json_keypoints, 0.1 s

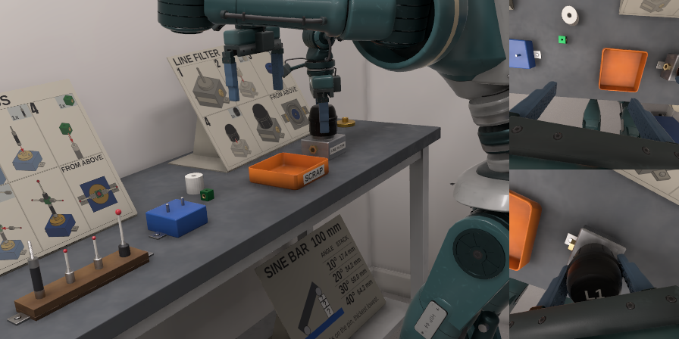R 461 -59 77, 0 1 -100, 72 -69 -1, 70. L 400 202 213, 0 0 -100, 0 -100 0, 110. Base. Camera -503 1033 428, 71 -64 -30, -68 -73 -8
{"right": {"points": [461.5, -60.5, 197.4, 429.0, -28.2, 77.8, 493.9, -90.0, 77.1]}, "left": {"points": [400.4, 202.0, 333.0, 400.5, 137.1, 213.0, 400.3, 267.1, 213.0]}, "base": [0.0, 0.0, 0.000]}

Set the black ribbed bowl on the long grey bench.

{"right": {"points": [461.5, -60.4, 208.4, 434.8, -33.6, 88.7, 488.1, -84.5, 88.1]}, "left": {"points": [400.4, 202.0, 333.2, 400.4, 137.0, 213.2, 400.3, 267.0, 213.2]}, "base": [-0.2, 0.1, 0.000]}
